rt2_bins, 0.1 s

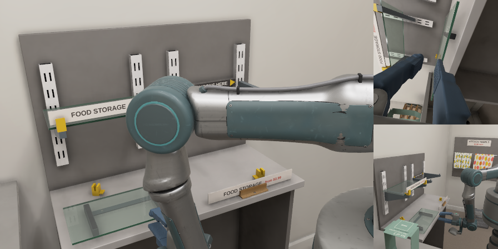R 348 440 48, 89 46 0, -5 9 -100, 28. Base. Camera -379 381 602, 93 -3 -36, -5 -100 -2

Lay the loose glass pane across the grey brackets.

0 127 135 122 122 125 125 174 128 128 128
